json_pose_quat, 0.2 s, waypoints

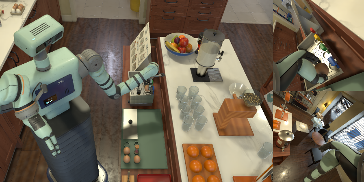R 432 -181 736, 0 0 -100, 100 0 0, 81, tips 13 -10 103, 18 89 104, 3 90 105. L 107 624 174, 29 -21 -93, 86 -36 35, 37, tips 12 -15 104, 18 -63 105, 3 -64 105. Base. Camera 880 -260 1420, -47 47 -74, 66 75 5
{"right": {"position": [0.432, -0.181, 0.736], "rotation": [0.000, -0.707, -0.707, 0.000], "gripper": 0.081, "thumb": [0.013, -0.010, 0.103], "index": [0.018, 0.089, 0.104], "middle": [0.003, 0.090, 0.105]}, "left": {"position": [0.107, 0.624, 0.174], "rotation": [0.171, 0.823, 0.538, 0.065], "gripper": 0.037, "thumb": [0.012, -0.015, 0.104], "index": [0.018, -0.063, 0.105], "middle": [0.003, -0.064, 0.105]}, "base": [0.000, 0.000, 0.000]}

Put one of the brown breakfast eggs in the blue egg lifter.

{"right": {"position": [0.431, -0.181, 0.736]}, "left": {"position": [0.103, 0.632, 0.145], "rotation": [0.160, 0.814, 0.554, 0.069], "gripper": 0.022, "thumb": [0.013, -0.025, 0.102], "index": [0.018, -0.057, 0.104], "middle": [0.004, -0.060, 0.104]}}
